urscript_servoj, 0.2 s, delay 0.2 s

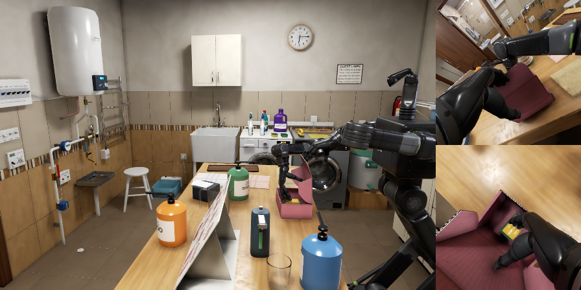R joints 66 9 -59 58 78 -96 39, 472 0 969, -77 19 -61, 64 27 -72, 96, tips 15 -12 123, 21 104 125, 4 106 125, -12 104 122, -28 104 102. L joints 102 19 -93 128 50 -94 104, 387 -17 1120, 22 -5 -97, -97 9 -22, 77, tips 15 0 125, 21 -93 126, 4 -90 125, -13 -93 121, -28 -94 107. Torso joints 373. Base. Camera 743 1427 1537, 9 -97 -23, -100 -9 -1
servoj([1.1448, 0.1640, -1.0237, 1.0148, 1.3614, -1.6689, 0.6730]) # right
rq_move(0) # right
set_thumb([0.015, -0.012, 0.123]) # right
set_index([0.021, 0.104, 0.125]) # right
set_middle([0.004, 0.106, 0.125]) # right
set_ring([-0.012, 0.104, 0.122]) # right
set_little([-0.028, 0.104, 0.102]) # right
servoj([1.7727, 0.3287, -1.6260, 2.2340, 0.8735, -1.6446, 1.8171]) # left
rq_move(52) # left
set_thumb([0.015, 0.000, 0.125]) # left
set_index([0.021, -0.093, 0.126]) # left
set_middle([0.004, -0.090, 0.125]) # left
set_ring([-0.013, -0.093, 0.121]) # left
set_little([-0.028, -0.094, 0.107]) # left
set_torso([0.373])
set_base([0.000, 0.000, 0.0000])

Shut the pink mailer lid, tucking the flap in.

servoj([1.1238, 0.1627, -1.0282, 0.9915, 1.3659, -1.6715, 0.6669]) # right
set_thumb([0.016, -0.012, 0.123]) # right
set_index([0.021, 0.106, 0.125]) # right
set_middle([0.004, 0.107, 0.125]) # right
set_ring([-0.025, 0.131, 0.109]) # right
set_little([-0.028, 0.105, 0.102]) # right
servoj([1.6930, 0.3298, -1.7885, 2.1906, 0.5578, -1.5861, 1.8653]) # left
rq_move(44) # left
set_middle([0.004, -0.096, 0.125]) # left
set_ring([-0.013, -0.094, 0.121]) # left
set_little([-0.028, -0.095, 0.107]) # left
set_torso([0.372])
set_base([0.000, 0.000, -0.0001])
